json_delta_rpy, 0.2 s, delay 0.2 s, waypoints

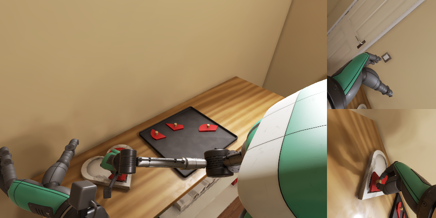R 545 -207 52, -3 -37 -93, 99 -12 1, 2, tips 16 36 124, 16 60 125, 7 44 64, -10 42 57, -22 41 52. L 518 43 439, 61 -79 3, -79 -61 -4, 96, tips 15 12 123, 21 -106 124, 4 -106 125, -13 -107 122, -28 -104 102. Base. Camera 211 227 748, 27 -76 -60, -94 -35 3

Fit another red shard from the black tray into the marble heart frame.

{"right": {"position": {"x": -3.6, "y": 0.0, "z": -10.7}, "rotation": {"roll": -0.1, "pitch": 0.1, "yaw": -0.2}, "grip": 0.00, "thumb": {"thumb_x": 0.2, "thumb_y": 6.2, "thumb_z": -1.9}, "index": {"index_x": 0.9, "index_y": -6.5, "index_z": -1.9}, "middle": {"middle_x": -0.1, "middle_y": 0.0, "middle_z": -0.1}, "ring": {"ring_x": -0.2, "ring_y": -0.7, "ring_z": 0.5}, "little": {"little_x": 0.3, "little_y": 0.0, "little_z": 0.0}}, "left": {"position": {"x": 0.0, "y": 0.0, "z": -0.1}}, "base": {"forward": 0.0, "left": 0.1, "turn_left": 0.0}}
